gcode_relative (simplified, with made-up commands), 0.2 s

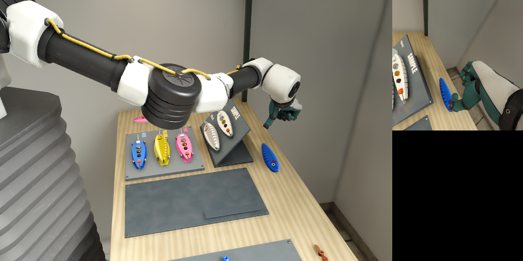R 419 -647 137, 9 23 -97, 94 -35 0, 30, tips 16 16 107, 16 78 107, 6 43 74, -10 40 66, -22 39 60. Base. Camera -443 -724 646, 79 30 -53, 33 -94 -4

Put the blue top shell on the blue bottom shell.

G91 G1 X2.2 Y-14.0 Z-19.0 A0.8 B-0.3 C-12.3 S30.1
